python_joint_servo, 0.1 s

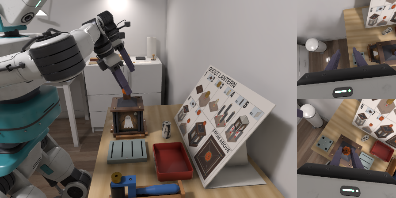R joints 103 10 -83 105 -97 85 66, 429 76 187, 36 21 -91, 49 -87 0, 35. L joints 106 74 -79 128 -93 96 61, 426 317 218, 44 6 -90, 13 -99 0, 52. Torso joints 292. Camera 542 -670 469, -3 92 -40, 100 3 0
right.servo_j([1.801, 0.176, -1.451, 1.828, -1.701, 1.490, 1.161])
right.gripper.move(0.035)
left.servo_j([1.854, 1.288, -1.370, 2.238, -1.618, 1.675, 1.061])
left.gripper.move(0.052)
torso.move(0.292)

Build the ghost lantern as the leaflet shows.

right.servo_j([1.799, 0.172, -1.453, 1.817, -1.685, 1.495, 1.150])
right.gripper.move(0.025)
left.servo_j([1.855, 1.286, -1.370, 2.235, -1.617, 1.677, 1.060])
torso.move(0.291)
